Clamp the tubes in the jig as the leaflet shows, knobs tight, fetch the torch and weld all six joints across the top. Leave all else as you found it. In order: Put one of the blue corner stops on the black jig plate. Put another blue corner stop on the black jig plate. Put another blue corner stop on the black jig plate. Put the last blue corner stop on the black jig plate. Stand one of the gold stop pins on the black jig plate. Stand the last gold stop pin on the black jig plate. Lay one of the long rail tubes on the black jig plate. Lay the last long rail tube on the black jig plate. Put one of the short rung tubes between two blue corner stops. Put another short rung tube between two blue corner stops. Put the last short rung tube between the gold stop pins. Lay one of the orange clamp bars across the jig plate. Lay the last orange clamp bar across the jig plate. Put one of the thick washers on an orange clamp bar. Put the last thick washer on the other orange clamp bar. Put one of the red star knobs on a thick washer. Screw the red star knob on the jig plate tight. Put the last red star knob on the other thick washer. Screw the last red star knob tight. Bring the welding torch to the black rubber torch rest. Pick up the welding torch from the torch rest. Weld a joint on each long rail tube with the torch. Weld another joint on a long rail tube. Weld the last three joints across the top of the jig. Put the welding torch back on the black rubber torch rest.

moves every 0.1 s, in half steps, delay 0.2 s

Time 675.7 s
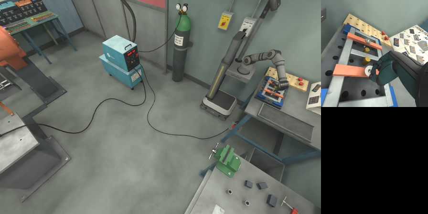C556 R783768479495598517594499535000t514536591i516545592m505536562e760700533

R503508499m500500497
R507506499t500503499
R510506499
R510506499
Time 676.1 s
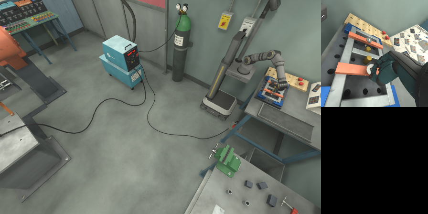C556 R782769479495598517594499535000t515536590i516545592m505537558e760700533

R512508500
R512508500t500502499i500498499
R511510501
R509510500
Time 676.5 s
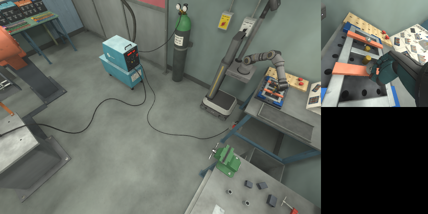C556 R784770479495598517594499535000t514536590i516545592m505537558e761701533

R509510500
hold
hold
Rt501504498i501496498m500500499
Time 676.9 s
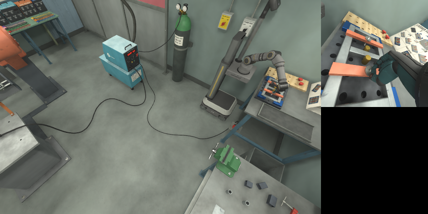C556 R785772479495598517594499535000t514536590i516545592m505537558e761702532

Rm500500498
Rt501505498m500500497
Ri500495498
Rm500500498
R505494503t500502499i500498499
R513476505t499490504i498510503m500500502
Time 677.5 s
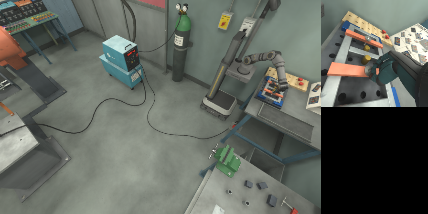C556 R785772479495598517594499535000t514536590i516544591m505537555e761702532

R540468519498502499500t499476504i498520504m500500504
R576474540496504500500t499473504i498523504m500498505
R613490560494506499500i498520501m500500505
R641500575494506499500t499488500m500500505
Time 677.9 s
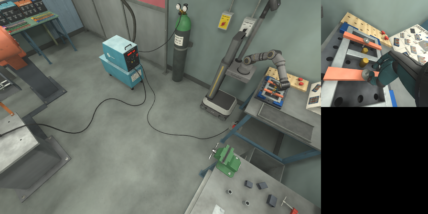C556 R790769481495599516594499534018t513518595i514561595m505536558e762699535

R655504583492506498500t499495499i499506499
R659506585492506498500
R660508587492506498500
R660508587492506498500t500499500
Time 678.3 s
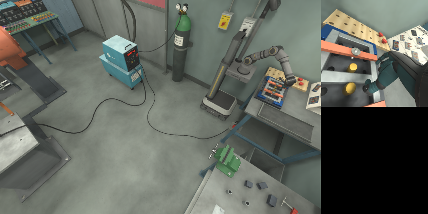C556 R813769492496599513595500531035t512507594i513572595m505536562e767694544

R661508586493506496500
R662506587493506496500e551504537
R662506587491506495500
R662508587490508497500
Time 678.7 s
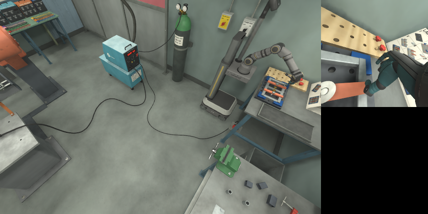C556 R837770505497600509596500528035t512506594i513572595m505536563e773693550

R662508587490508497500
R661508586492508498500
R655508583493506496500
R648506579493506496500
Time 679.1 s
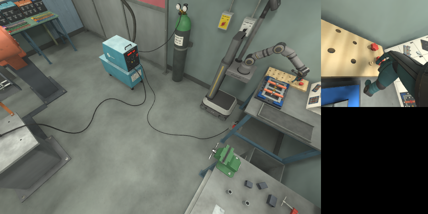C556 R862772518498600504597501524036t512506594i513572595m505536563e783697554

R627506567493506496500
R599504552
R566504534
R536502517
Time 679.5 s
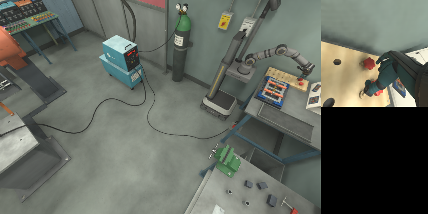C556 R883773530499600501598501521036t512506594i513572595m505536563e794705558

hold
hold
hold
R498498499498500499500
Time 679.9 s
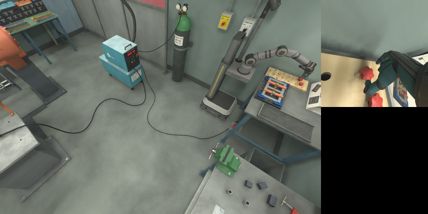C556 R888773532499600501598501521036t512506594i513572595m505536563e796707559

hold
hold
hold
Ri500501501
Rt501497505i501505506m499501510
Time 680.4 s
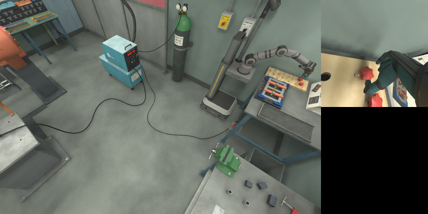C556 R888773532500600500598500521036t512506594i512573595m505536563e796707559

Rt502491509i503511509m498512529
Rt502486509i504514508m498531540
Rt500487505i505511504m499549533
Ri503505501m500538516
Rm500524502
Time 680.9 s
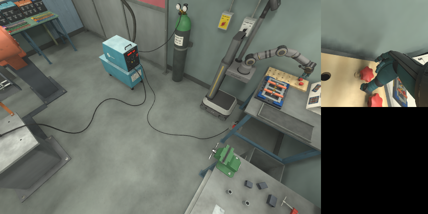C556 R888773532500600500598500521070t514493604i516589604m503562603e796707559

Rm500512499
Rt499499500
hold
hold
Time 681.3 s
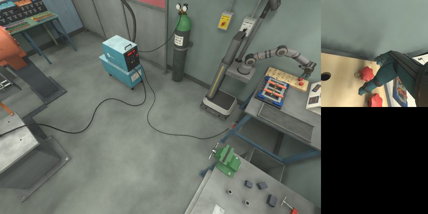C556 R888773532500600500598500521080t513490603i518589604m503588606e796707559

R499496497t500504501i500493501m500496500
R499494497501500498500t500510501i500487501m500490500
R497494496t500513501i500486501m500489500
Ri500494500m500489500
Rt500508500i500495500m500495500
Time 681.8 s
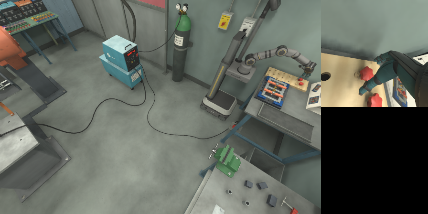C556 R888773532500600500598500521074t513494604i518580605m503583606e796707559

Rt500504499m500495500
Rm500497500
Rt500501500m500499500
Rt500511500i500492500m500496500
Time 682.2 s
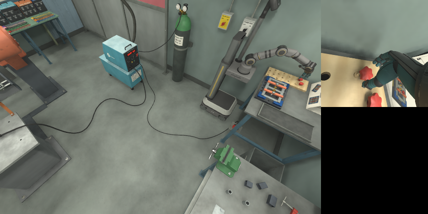C556 R888772532500600500598500521057t513505605i517573605m503575606e796707559

Rt500499500i500499500m500499500
Rt500510499i500493499m500495499
Rt500496500i500504500m500501500
Rm500501500
Rt500494500
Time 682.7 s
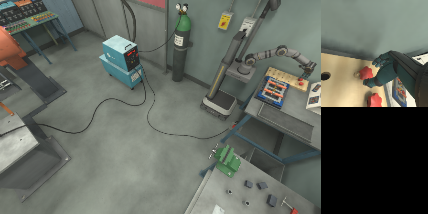C556 R888772532500600500598500521045t513512605i517567605m504570605e796707559

R498498499
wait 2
R498510499t500504500i500496500m500495500
R498522499
R496530498i500496500m500495500
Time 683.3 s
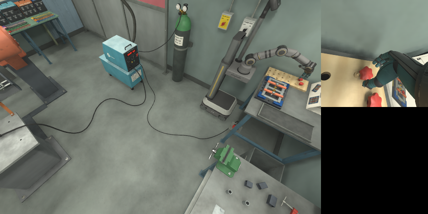C556 R888772532500600500598500521054t513506605i518572606m504572605e796707559

R498530499t500503500i500495500m500495500
R498520499t500504500i500495500m500495500
Ri500495500m500495500
R498504499t500504500i500494500m500495500
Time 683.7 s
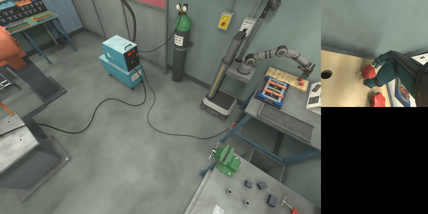C556 R888776532500600500598500521045t513510605i517568606m504567605e796707558

Rt500504500i500494500m500495500
Rt500500499i500499500m500497500
Rt500507499i500496499m500499499
Rt501514497i500492498m500497498
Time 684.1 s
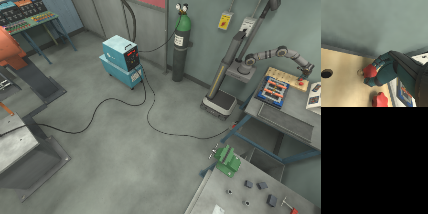C556 R888778532500600500598500521037t513512605i518562606m504561606e796708558

Rt501520496i500489497m500495498
hold
R498496499i499488498m500494499
R492486498
R482476495499498502500t501515498i499489498
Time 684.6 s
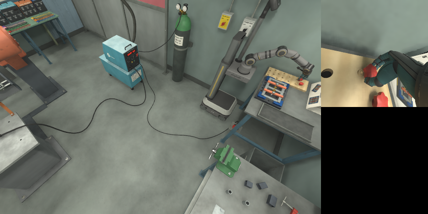C556 R888778532500600500598500521034t513514604i518561605m503561605e796708558

R461472488t501513498i500491498m500495499
R438476480500496500500
R406478471500494500500m501496499e443444501
R379478463500492500500
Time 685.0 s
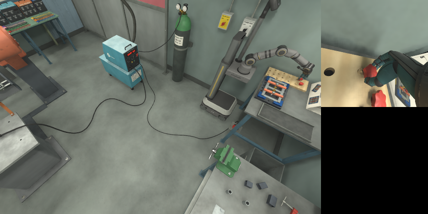C556 R885775531500600500598500522034t513514604i517561606m503560605e795706558

R357476458502492501500t501515498i499490498m501495499
R345474454502492501500t502517497i499489497m500495498
R341474454502490501500t502519496i499488497m500494498
R338474455501490503500
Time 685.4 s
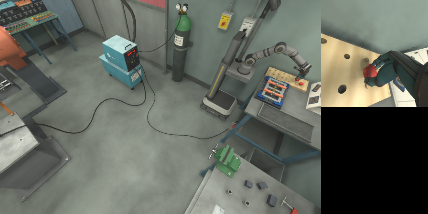C556 R867772526500600500597500525034t513514604i518561605m504560605e781694558

R339476453501490503500
R339476453501490503500
R341476454502490501500
R344476456502490501500
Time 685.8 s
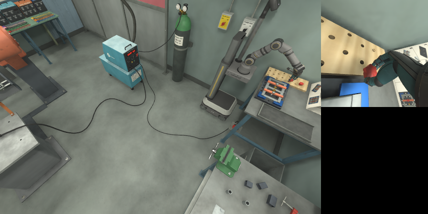C556 R845768520500600500596500529034t513514604i517561605m503560605e771688559

R360478460502492501500
R382482465501492503500
R410486473
R434490480
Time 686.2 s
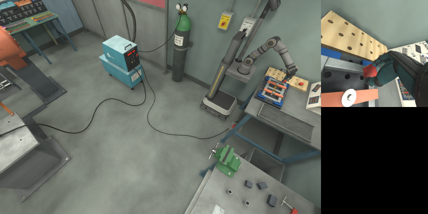C556 R819764512501600500594499535034t513514604i517561605m503560605e759684562

R459494487500498500500
Rt500513498i500492498m500496499
hold
hold
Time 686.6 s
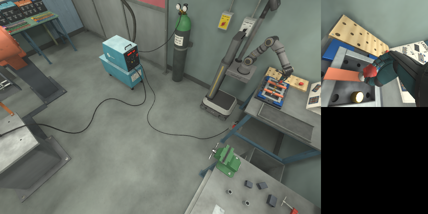C556 R809763509500600500593500537034t513514604i517561605m503560605e757683562

hold
hold
R501502498502500492500
R503506499504500484500
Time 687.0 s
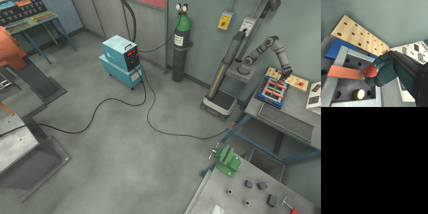C556 R808763509500600500593500537034t513514604i518561605m503560605e757683562

R503510499504500484500
R500512500
R500512500
hold
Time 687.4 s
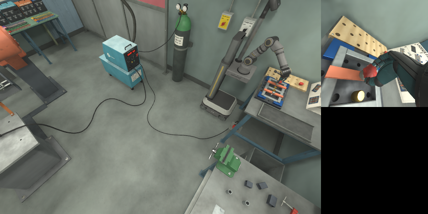C556 R809764509507600502593493537034t513514604i518561605m503560605e757684561

R501506498
hold
hold
hold
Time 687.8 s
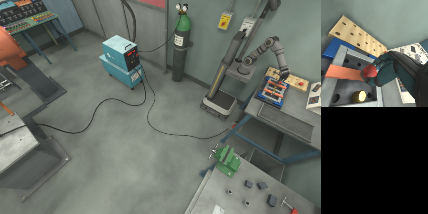C556 R809765509507600502593493537034t512514604i518562605m503561605e758684560

hold
R500500500501514498500
R500500500501532498500
R500500500499556497500
R500500500499574497500
R500500500499588497500
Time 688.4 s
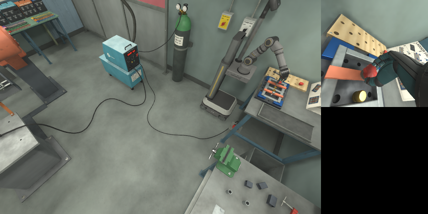C556 R809765509508600501596493528034t512514604i518562605m503561605e756683563

R500500500501596498500t503513498i499491498
R500500500501598498500
R500500500500594500500t504515498i499490498m501494498
R500500500500586500500t503516497i499488498
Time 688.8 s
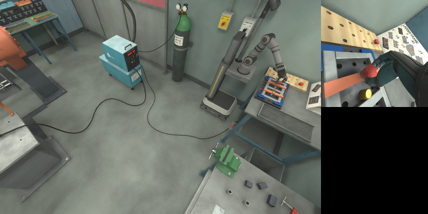C556 R809765509508600498599492490034t511514604i518562605m503561605e750681571

R500500500498574499500t503518497i499487498m501493498
R501498498499550497500i499486497
R503500499499528497500
R503500499
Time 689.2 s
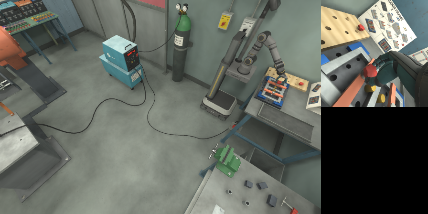C556 R808765509505600495581493442034t512515604i517562606m504561605e745681580

Rt503512498i500490498m500495498
Rt503513498m500494498
Rt503515497i500489497
Rt503512498i499491498m500495498
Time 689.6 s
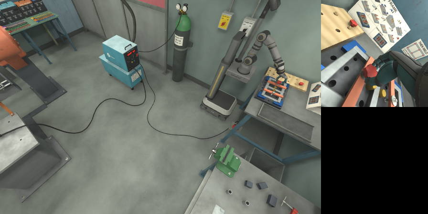C556 R808765509505600494576492436034t512514604i518562606m503561605e745681581

Rt501504500i499497500m500498500
R500500500498500499500t500499500i500501500m500501500
Rt500499500i500501500m500502500
Rt500498500i500502500m500502500
Rt500498500i500502500m500502500
Rt500494500i500507500m501507500
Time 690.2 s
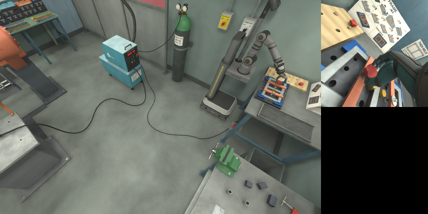C556 R808765509505600494576492436038t512512604i518564606m503563606e745681581

Rt500490500i500511500m500512500
Rt501492500i500510500
hold
hold
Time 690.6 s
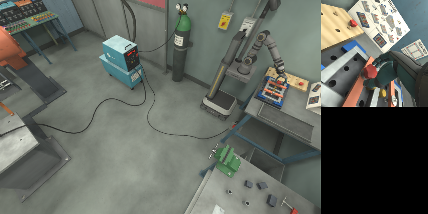C556 R808765509505600494576492436053t512506604i518572606m503571606e745681581

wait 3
R505500498502500501500
R527500505506496506500
R551502507512494511500
R565504494510490510500
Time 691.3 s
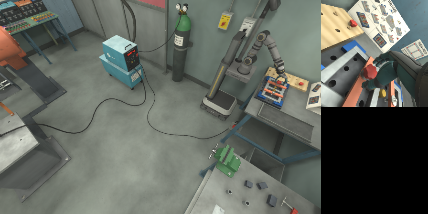C556 R808765509505600494576492436060t513503604i518575606m503575606e745681581

R567502473508490507500
R546502452504488502500
R522500439500488500500t499503500
R492500439500488500500t495506501
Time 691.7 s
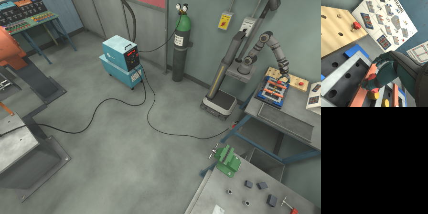C556 R817766509500600499579499439064t515499604i518575606m503575606e751681573

R469500449498488499500t492506501
R451502473500488500500t485503501
R445504504500486500500t482494500
R459504537500486500500t482486499
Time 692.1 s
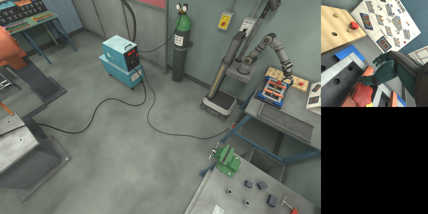C556 R819765502500600500582500443052t527510604i518575606m503575606e754682569

R480504557500486500500t489480499
R513502560500486500500t497480499
R538502551500488500500t502486499
R554502523500488500500t507493500
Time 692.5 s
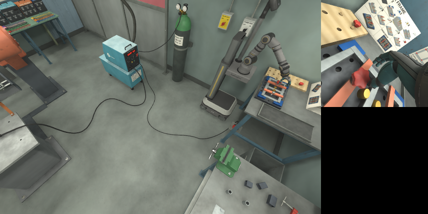C556 R812766503500600499585500448053t501510603i518575606m503575606e751681572

R558502498500488500500t511501501
R549500470500488500500t514508503
R532500449498488499500t511514503
R498500442498488499500t500517502
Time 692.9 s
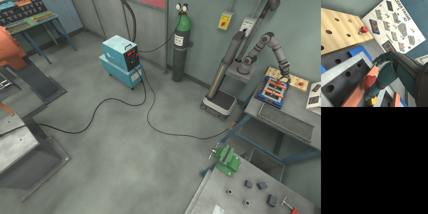C556 R818766509500600500589500455077t511486601i518575606m503575606e753681571

R467502452499488497500t496514501
R447502476499486497500t490510501
R440504501498486499500t487501501
R450506532500486500500t486490501
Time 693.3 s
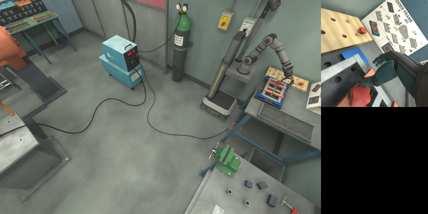C556 R821766503500600500591500459056t530507603i518575606m503575606e755682567

R468506553500486500500t486480502
R499508561500486500500t488471502
R523508558502486501500t495463502
R542508539503486499500t505460501
